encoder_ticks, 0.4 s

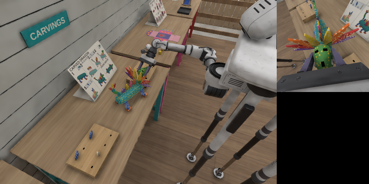R joints 77 83 -84 103 -60 73 -57, 716 -71 192, 11 66 -74, 98 -18 -1, 55. Torso joints 672. Base. Camera 283 733 933, 34 -60 -72, -86 -51 2
2926,2994,1094,3223,1364,2884,1400,55,672,0,0,2048

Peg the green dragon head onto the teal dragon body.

2926,2984,1083,3221,1354,2879,1393,45,672,0,0,2048
